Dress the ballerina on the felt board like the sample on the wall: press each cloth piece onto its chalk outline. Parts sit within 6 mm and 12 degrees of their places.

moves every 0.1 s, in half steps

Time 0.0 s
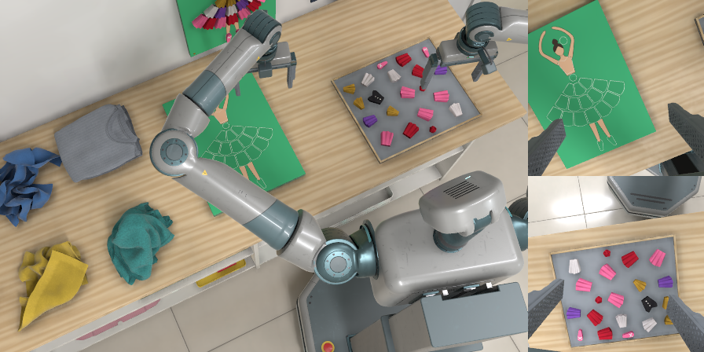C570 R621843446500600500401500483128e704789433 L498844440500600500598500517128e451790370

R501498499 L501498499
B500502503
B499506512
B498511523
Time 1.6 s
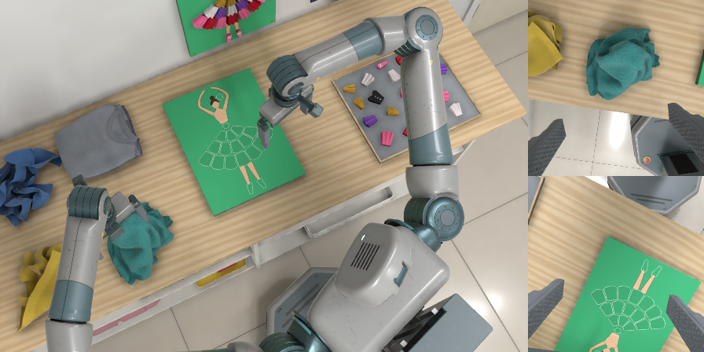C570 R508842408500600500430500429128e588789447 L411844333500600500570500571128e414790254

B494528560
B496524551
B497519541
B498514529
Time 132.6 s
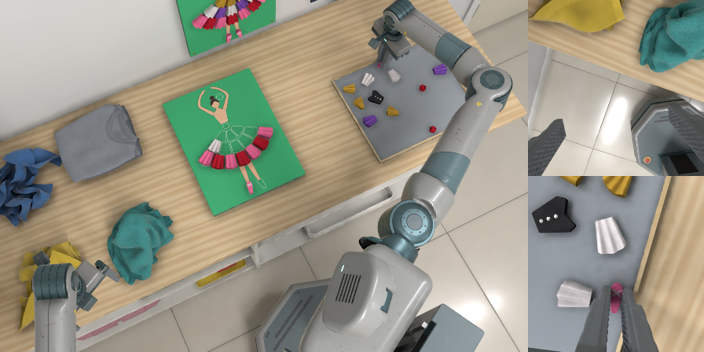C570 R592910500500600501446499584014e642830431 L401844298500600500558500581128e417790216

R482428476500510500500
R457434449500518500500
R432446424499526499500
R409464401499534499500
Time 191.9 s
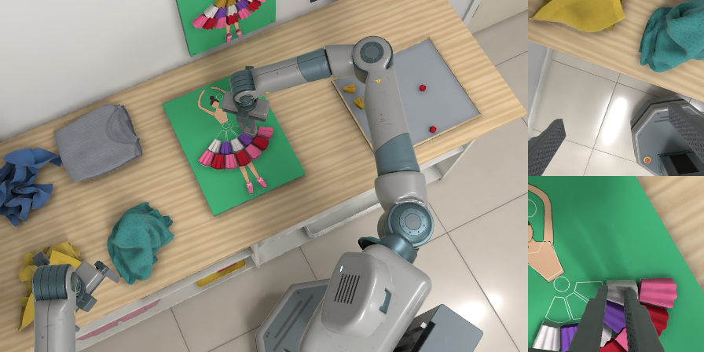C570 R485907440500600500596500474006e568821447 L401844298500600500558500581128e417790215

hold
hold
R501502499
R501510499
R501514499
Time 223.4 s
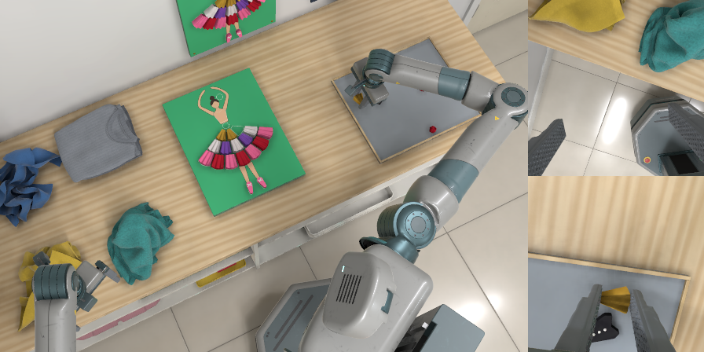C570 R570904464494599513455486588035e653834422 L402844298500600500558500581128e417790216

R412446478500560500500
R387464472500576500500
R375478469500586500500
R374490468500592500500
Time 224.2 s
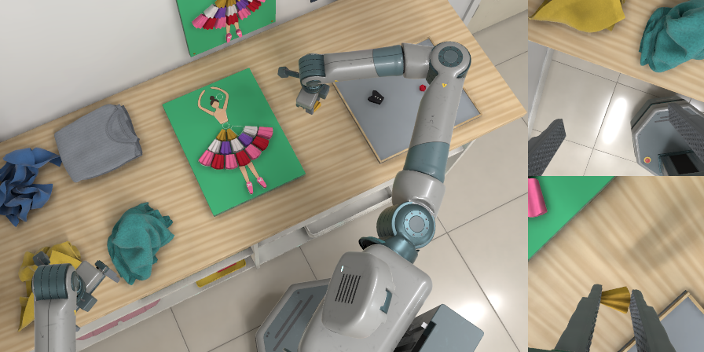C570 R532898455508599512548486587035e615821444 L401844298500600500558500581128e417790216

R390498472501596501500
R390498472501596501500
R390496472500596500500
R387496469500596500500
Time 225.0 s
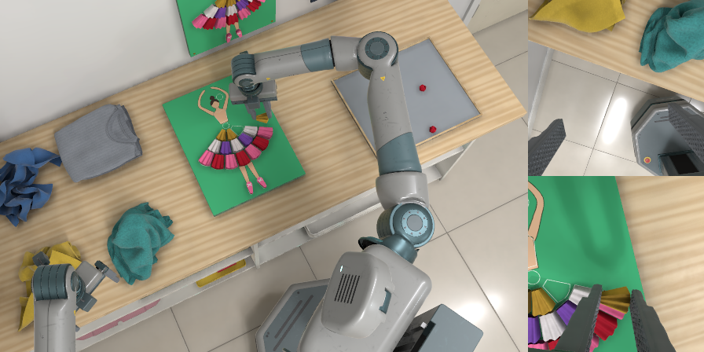C570 R494898446515599499599485498035e570815447 L401844298500600500558500581128e417790215

R380514471501578501500
R405524476501560501500
R435530483501544501500
R465524490
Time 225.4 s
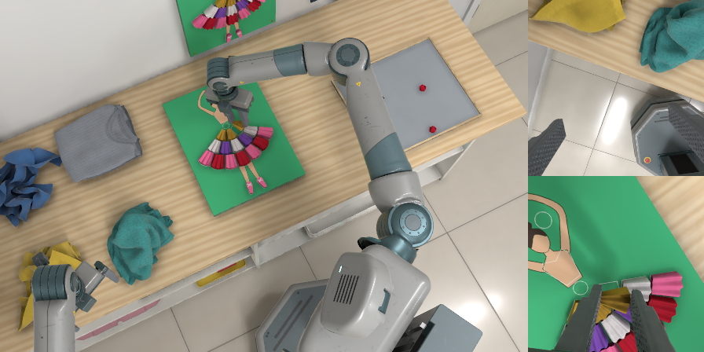C570 R478902442514599495592485465035e554817444 L401844298500600500558500581128e417790215

R486512494500512503500
hold
hold
hold
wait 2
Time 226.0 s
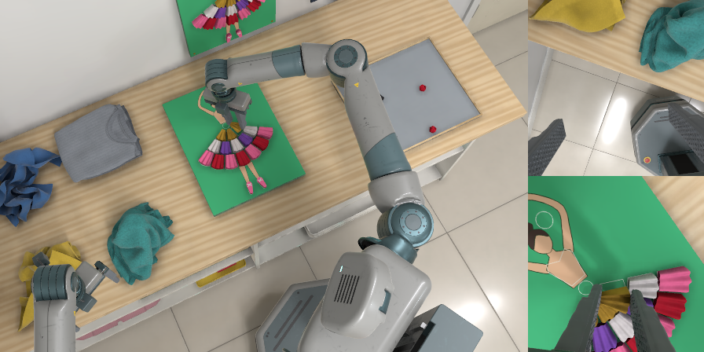C570 R477903442513599494591486462035e552818444 L401844298500600500558500581128e417790215

R503498500
R504498501
hold
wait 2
R500510500
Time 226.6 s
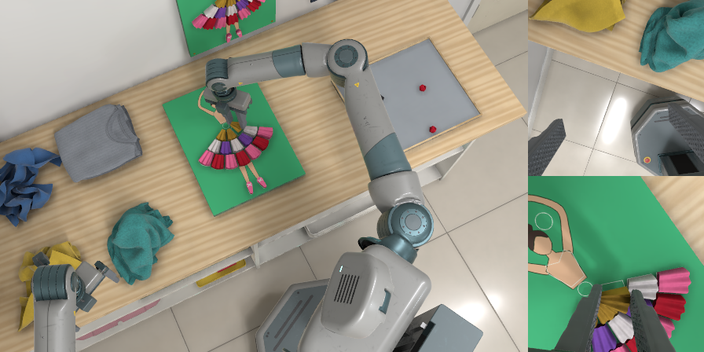C570 R477903442513599494591486462035e552818444 L401844298500600500558500581128e417790215

R501520501
R503528500
R501530499
R501524499
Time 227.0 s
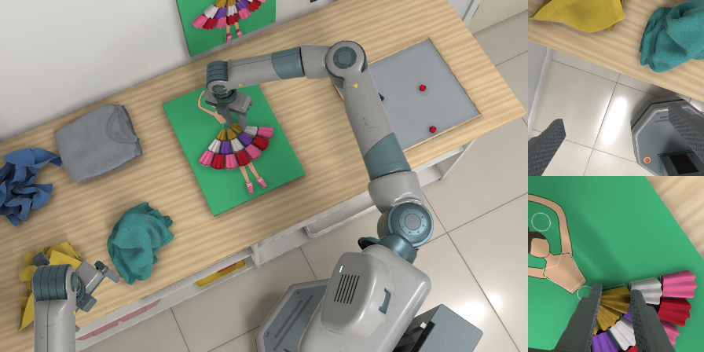C570 R477907442513599494591486462035e552820444 L401844298500600500558500581128e417790215

R501516499
hold
hold
hold
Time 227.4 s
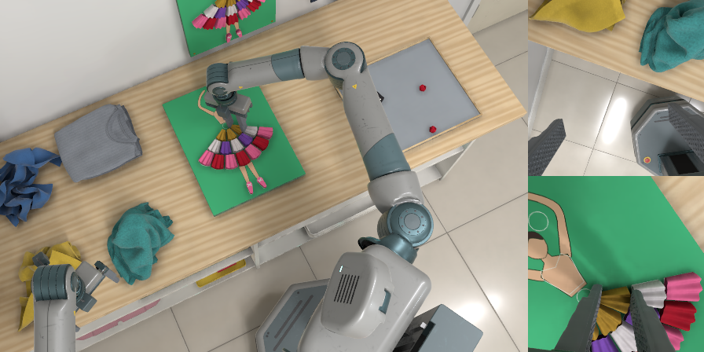C570 R477909442512599494591486462035e552822444 L401844298500600500558500581128e417790215

R501498499500500500510
R501498499500500500506
hold
R501488499
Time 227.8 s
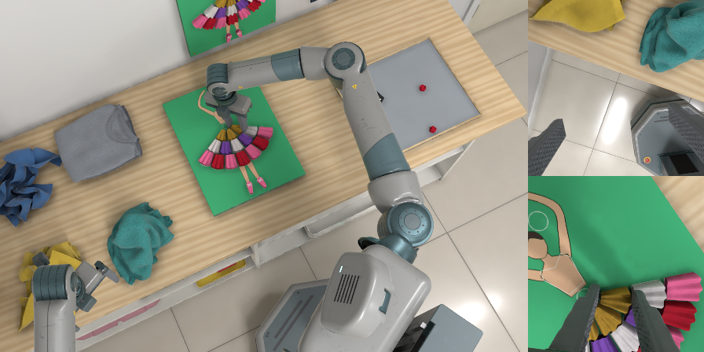C570 R477910442513599494591486462041e552822444 L401844298500600500558500581128e417790215

R501478499
R501478499504500507500
R501486499506500514480
R494496497509500520500
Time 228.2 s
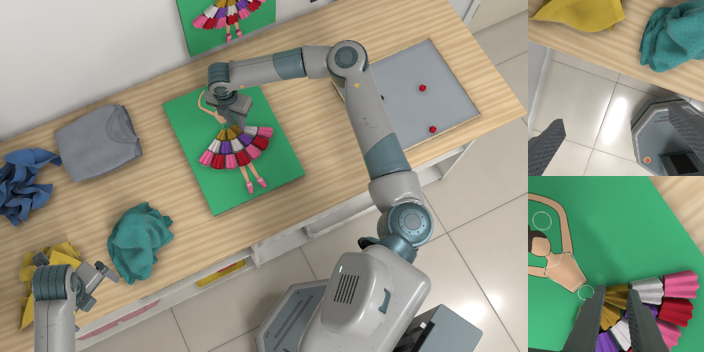C570 R477907442510599496592489462021e554820444 L401844298500600500558500581128e417790215

R487500496509500520500
R487500493507500516500
hold
hold
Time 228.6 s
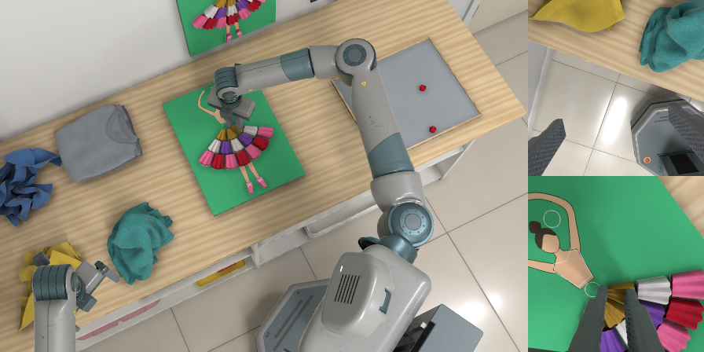C570 R475907442501600500592500461021e558820445 L401844298500600500558500581128e417790215

R501500499499500501485
hold
hold
R501498499
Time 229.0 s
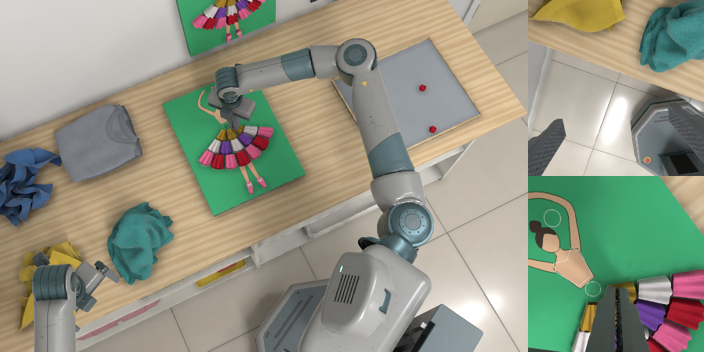C570 R475907442500600499592500461003e558820445 L401844298500600500558500581128e417790215

hold
R501506499
R501512499
R501514499
hold
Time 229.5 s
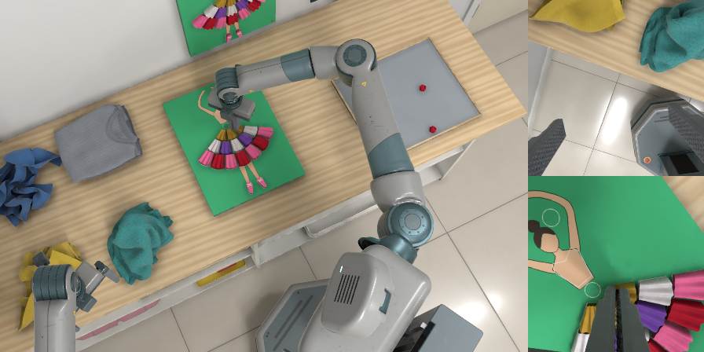C570 R475908442500600499592500461003e558821445 L401844298500600500558500581128e417790215

hold
hold
R501488499
R504468499
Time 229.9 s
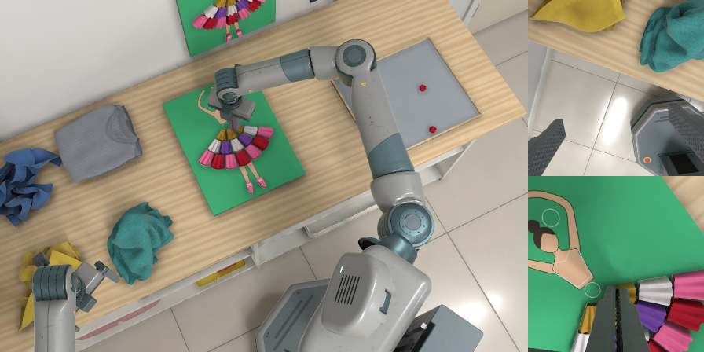C570 R475908442500600499592499461003e558821445 L401844298500600500558500581128e417791215

R517446500
R538436498501498501529e537468506
R575446501500494500500e569468510
R609460501500490500500e602482514
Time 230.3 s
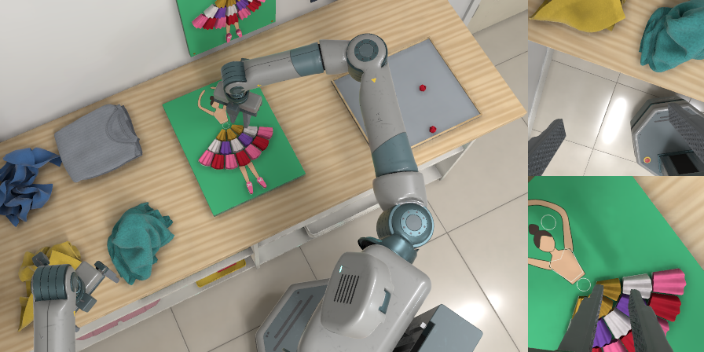C570 R482899442500600500593500463032e564816446 L401844298500600500558500581128e417790215

R640480504500488500500e633498514
R658490502500486500500e650508508
R667498502499486499500e658516500
R670500502499484499500e661518488
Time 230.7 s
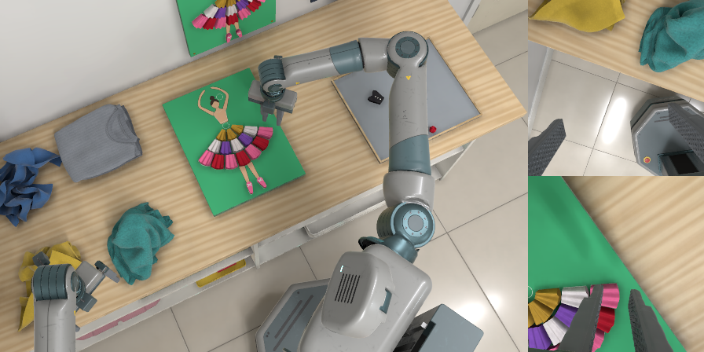C570 R507897442499600500596501470032e588816448 L401844298500600500558500581128e417790215

R670502502499482499500
R670502502499480499500
R668502501499480499500
R670502500500480497500
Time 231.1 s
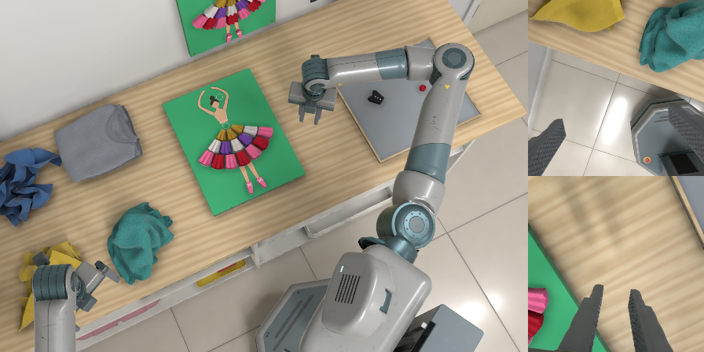C570 R535898443499600499598501481032e617822443 L401844298500600500558500581128e417790215

R668502501501480499500
R670500502501480499500
R670500502499480499500
R668500501499480499500
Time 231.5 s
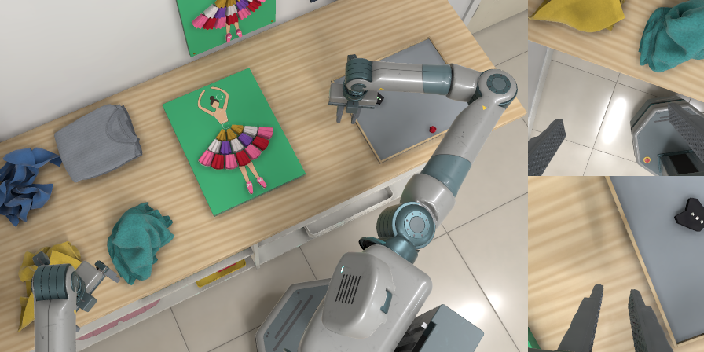C570 R563898444499600500600501493032e644830430 L401844298500600500558500581128e417791216

R668502501500480497500e628556388
R668502501501480499500e616554381
R668502501501482499500e603554377
R668504501500482497500e593546375
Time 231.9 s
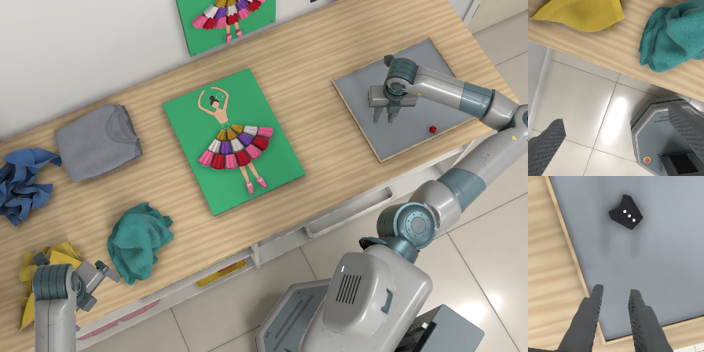C570 R591899444499600500600501504032e665839409 L401844298500600500558500581128e417790216

R668504501500484497500
R667508500499484499500e573502381
R657514501500486500500e561488391
R640524501501488499500e549492402
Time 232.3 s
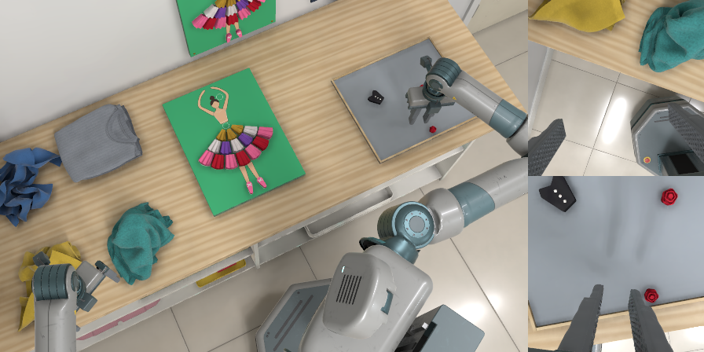C570 R617901444499600499599501513032e678842389 L401844298500600500558500581128e417791216

R603534501501490499500
R568540500
R535532498
hold
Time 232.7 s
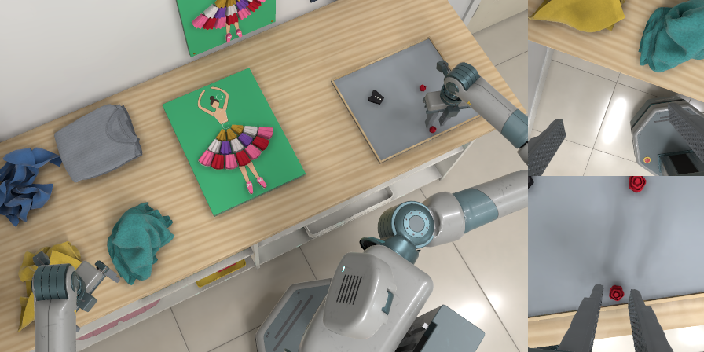C570 R629907445500600499599501516032e682843379 L401844298500600500558500581128e416790216

hold
hold
hold
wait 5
R499514496
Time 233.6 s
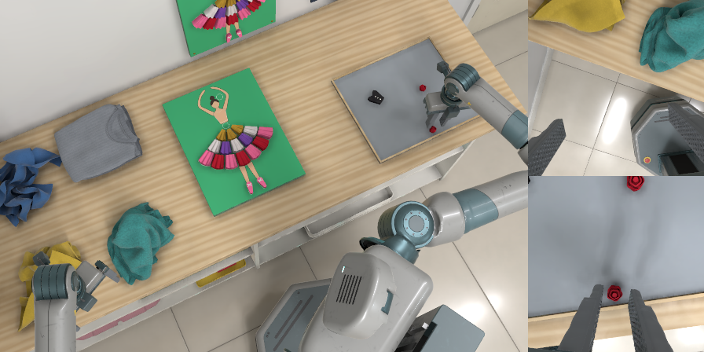C570 R629907445500600499599500516032e682843379 L401844298500600500558500581128e416790216

R499530496
R499538496
R500532497e499512499
R501520499
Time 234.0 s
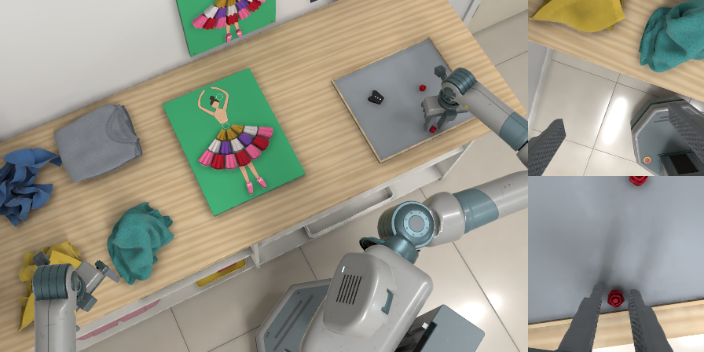C570 R629913444500600499599500516032e682843379 L401844298500600500558500581128e416790216

R501510499500500500481
hold
hold
hold
R500500497500500500493
R500500497500500500504
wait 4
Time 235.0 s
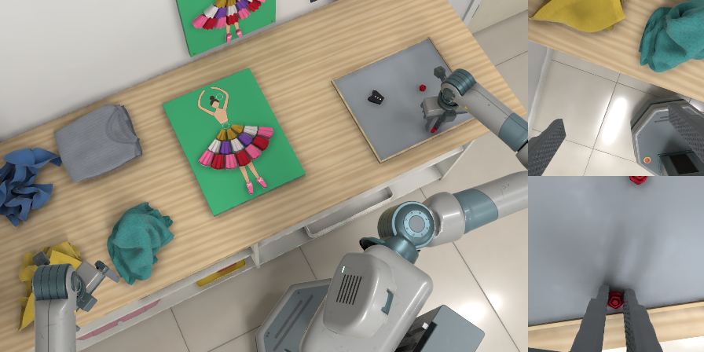C570 R629914444500600499599500516019e682844379 L401844298500600500558500581128e416790216

R500480497
R499460499
R490440499e499488510
R476430499e496488518
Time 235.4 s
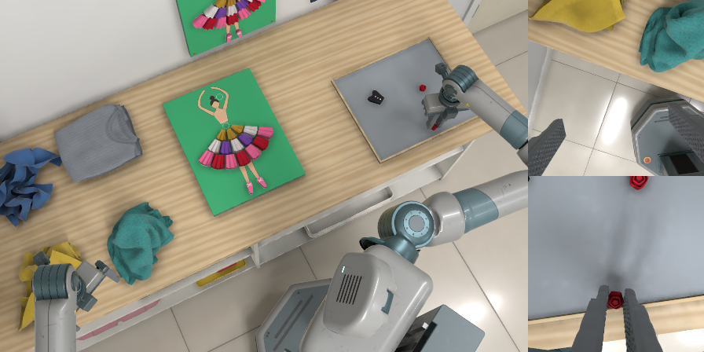C570 R628908444500600499599500516019e682843379 L401844298500600500558500581128e416790216

R442436499500498500500e483488545
R405446499500494500500e470482572
R371466499e454484598
R352480499500492500500e439480615
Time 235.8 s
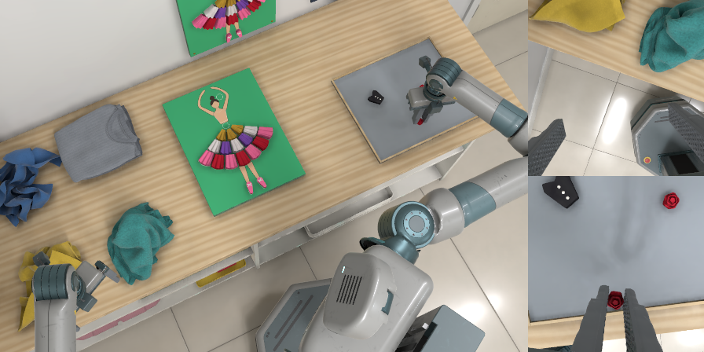C570 R612900445501600500598500518019e678841389 L401844298500600500558500581128e416790216

R342490498500492500500e430478622
R340494496501492501500e414474626
R337496496500492503500e403470626
R340496496500492503500e396464622
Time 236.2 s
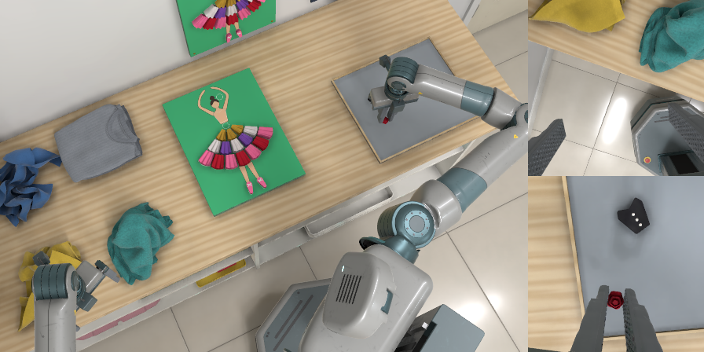C570 R586899445501600500597499523019e665837409 L401844298500600500558500581128e416790216

R339498498500490503500e384458619
R339498498501490501500e372458615
R337498496500490500500
R337498496500490500500
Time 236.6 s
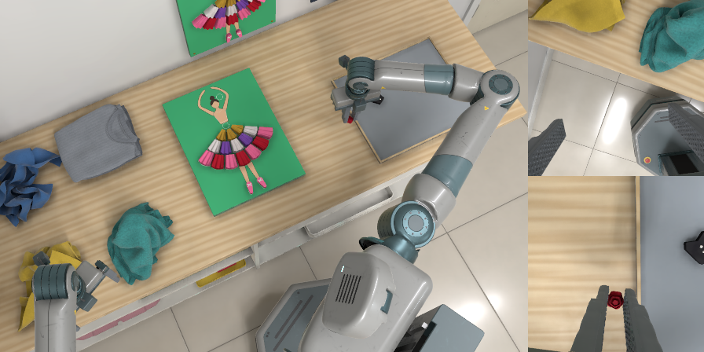C570 R559899445501600500596499528019e645830429 L401844298500600500558500581128e417790216

R337498496499490501500
R339496498500490503500e346466573
R339496498500490503500e339466563
R339496498501490501500e336466551
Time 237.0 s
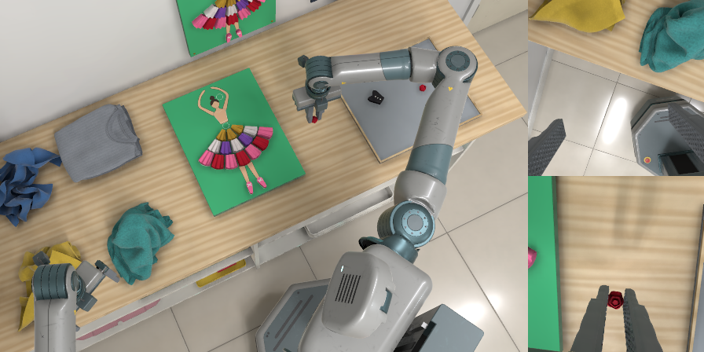C570 R532899445501600499594499534019e620824442 L401844298500600500558500581128e417790216

R339498498501490501500e333470540
R337498499501490501500
R337496499501490501500
R339496498501492501500
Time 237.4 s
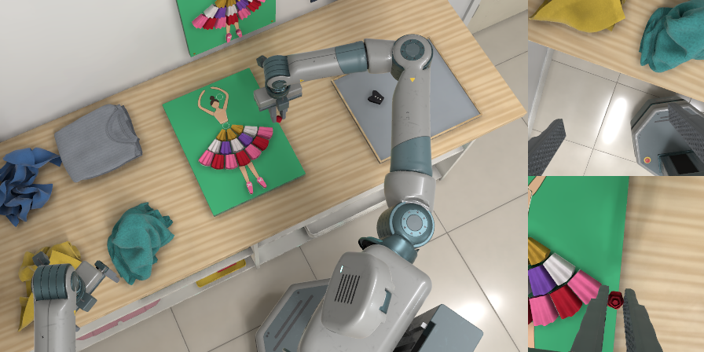C570 R505899445501600499592499539019e592820448 L401844298500600500558500581128e417790215

R339500498501492501500
R342502498500492503500
R350506498501492504500
R366514499e364506475
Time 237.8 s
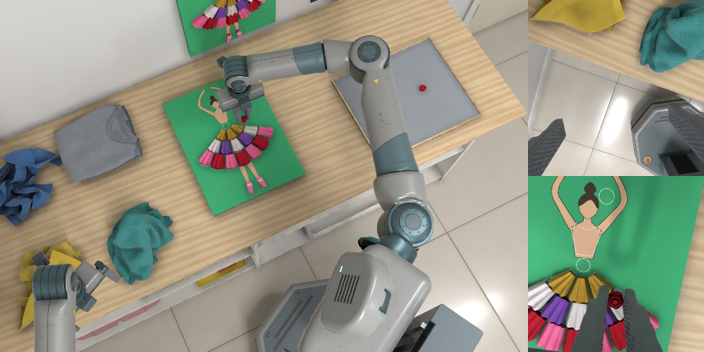C570 R479900445501600499590499543019e566820447 L401844298500600500558500581128e417790215

R397522499503496503500e394510476
R431530499
R465524502501498501500
hold
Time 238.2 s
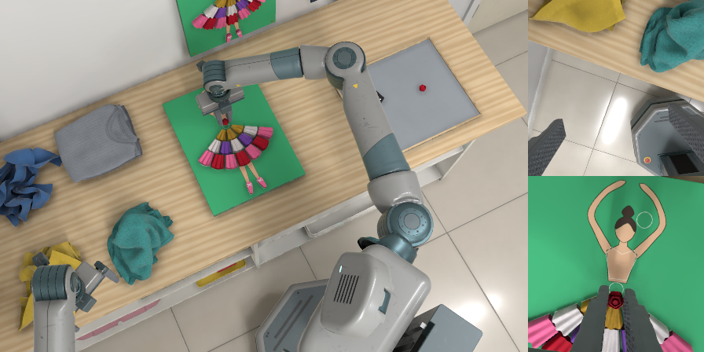C570 R467904445501600500590500544019e551821444 L401844298500600500558500581128e417790215

hold
hold
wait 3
R504498499
hold
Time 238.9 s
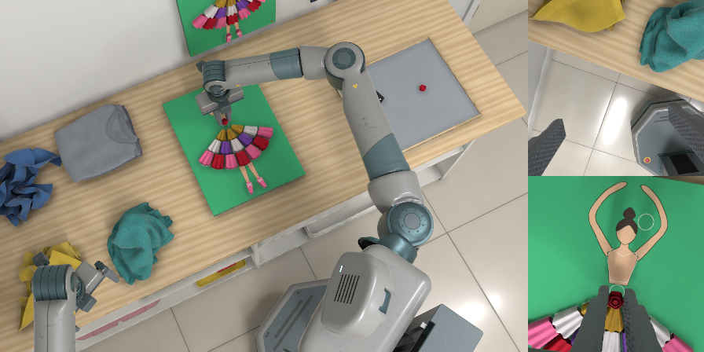C570 R467904445500600500590500544019e551822444 L401844298500600500558500581128e417790215

hold
R503498500
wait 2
R503510500
R503520500
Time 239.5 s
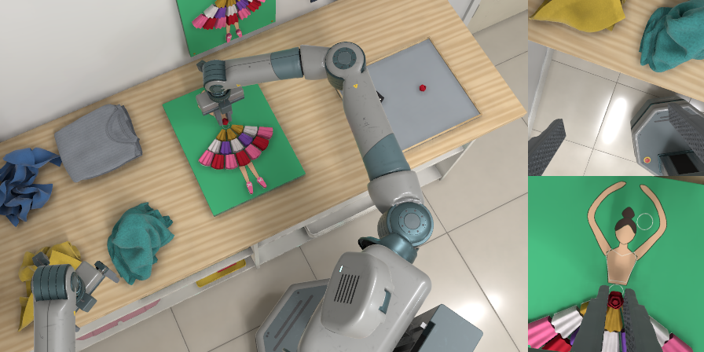C570 R467905445500600500590500544019e551822444 L401844298500600500558500581128e417790215

R501528501
R501528501
R500522500
R501514499
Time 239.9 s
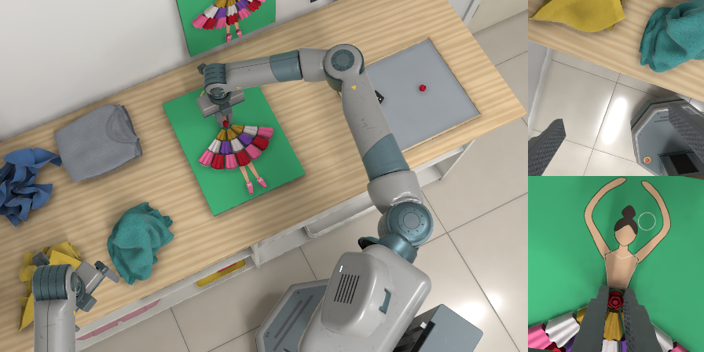C570 R467909445500600500590500544019e551824444 L401844298500600500558500581128e417790215

R501506499
hold
hold
hold
R503500500500500500510
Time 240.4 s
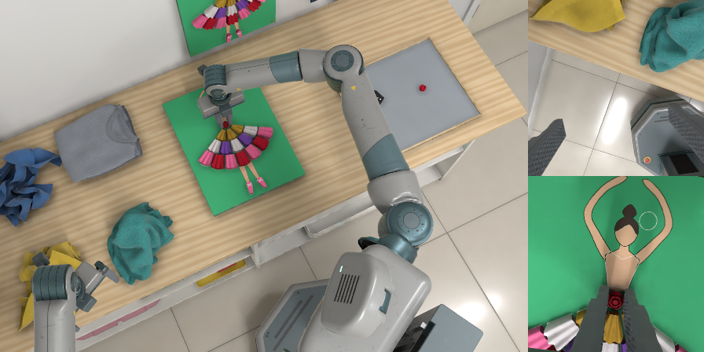C570 R467910445500600500590500544019e551825444 L401844298500600500558500581128e417790215

R503500500500500500506
hold
hold
R501490499
R501476499
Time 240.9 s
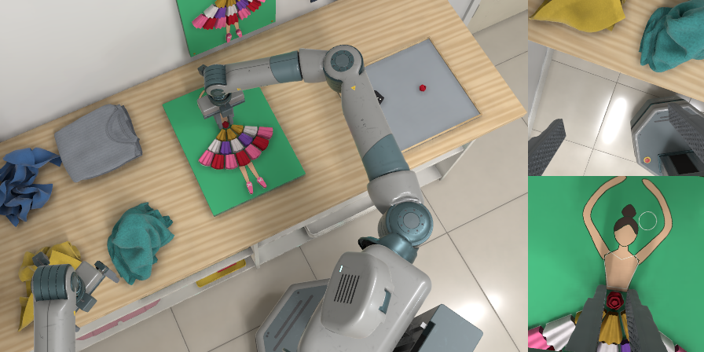C570 R467910446500600500590500544025e551825444 L401844298500600500558500581128e417790215

R501470499
R501476499
R504488496500500500489
R506496491
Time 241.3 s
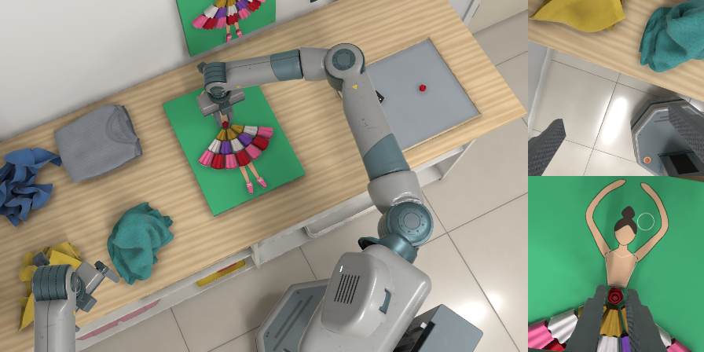C570 R467907445500600500590500544020e551823444 L401844298500600500558500581128e417790215

R507500490
hold
hold
hold
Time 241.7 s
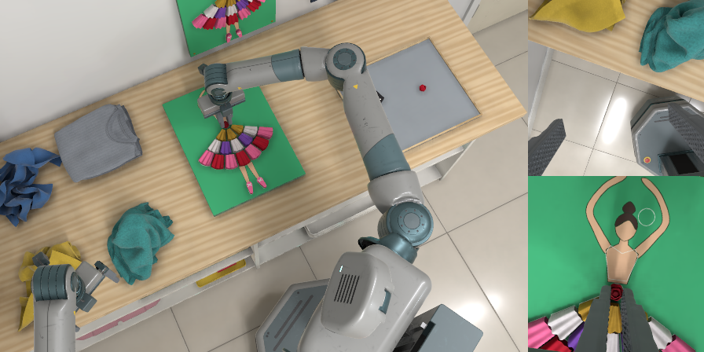C570 R468907444500600500590500544014e552823444 L401844298500600500558500581128e417790215

R503498500500500500493
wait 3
R501498499
hold
R501502499
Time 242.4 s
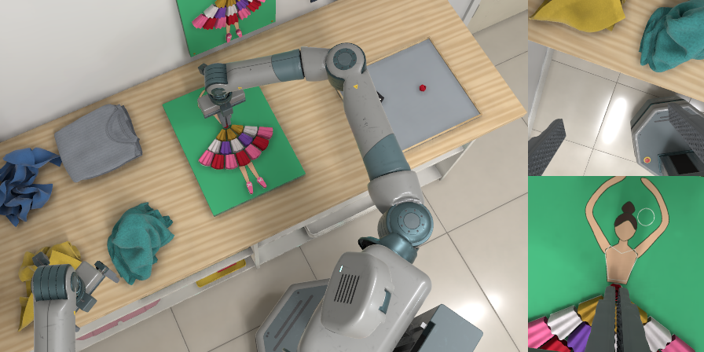C570 R468907444500600500590500544004e552823444 L401844298500600500558500581128e417790215

R501510499
R501514499
hold
hold
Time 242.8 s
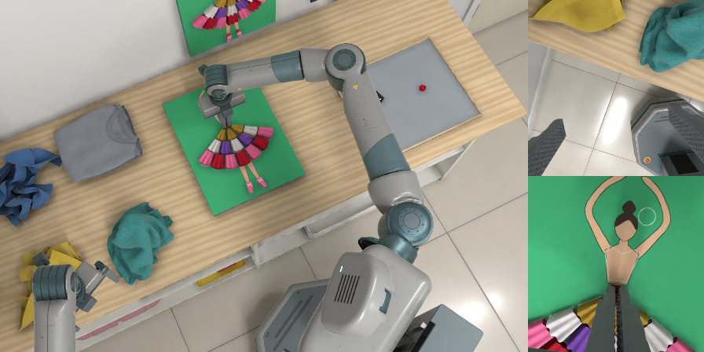C570 R468908444500600500590500544004e552824444 L401844298500600500558500581128e417790215

hold
hold
R501488499
R504468499
R516448501500498500500
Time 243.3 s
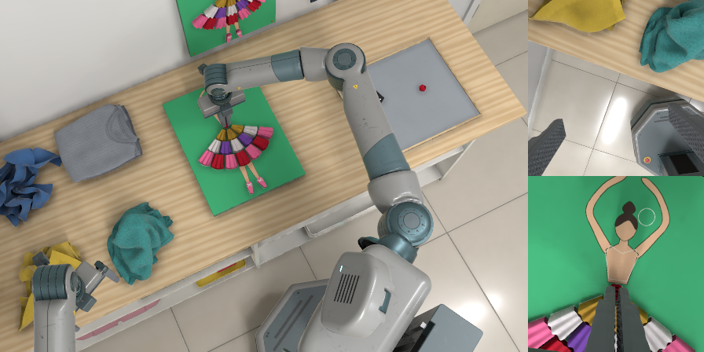C570 R468906444500600500590500545004e552823444 L401844298500600500558500581128e417790215

R534436506500496500540
R568444514500492500540
R602462522500490500536
R630480531500486500500e623490521
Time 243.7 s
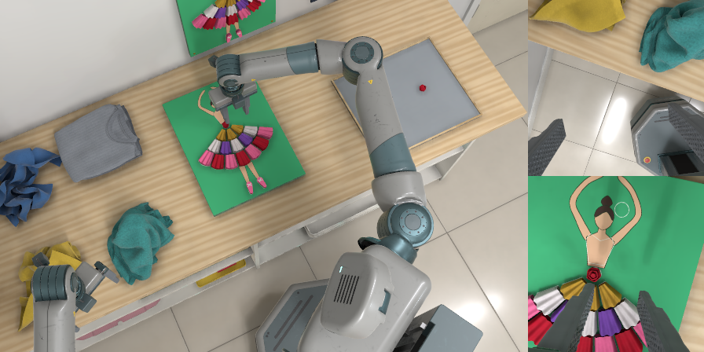C570 R479898447500600500588500548054e561819446 L401844298500600500558500581128e417790215

R647492534500484500500e639496517
R656498536500480500500
R657500535499478499500
R657502535499478499500
